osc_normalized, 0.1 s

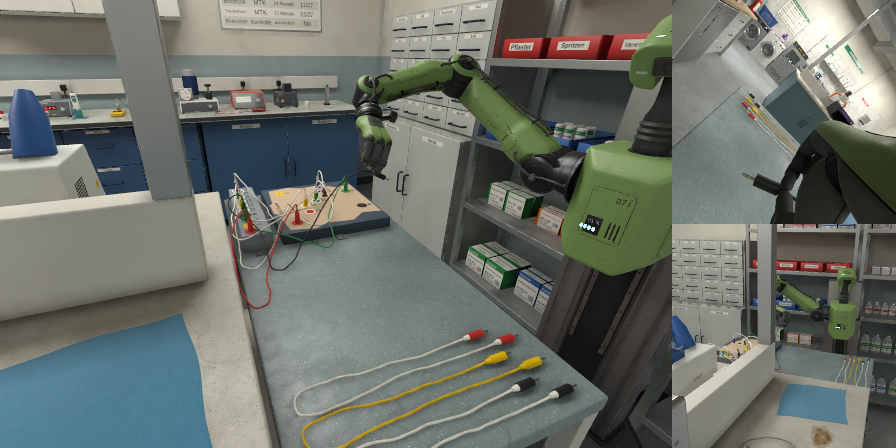R 486 -328 161, 31 16 -94, 21 95 23, 0, tips 17 36 106, 19 53 107, 7 45 63, -11 43 56. Base. Camera 912 288 411, -43 -79 -45, -88 47 1

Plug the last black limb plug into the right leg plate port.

[-0.015, -0.052, 0.000, 0.013, -0.071, 0.080, 0.99, 0.000, 0.000, 0.000, 0.000, 0.000, 0.000, 0.000, 0.000, 0.000, 0.000, 0.000, 0.000, 0.000, 0.000, 0.000]
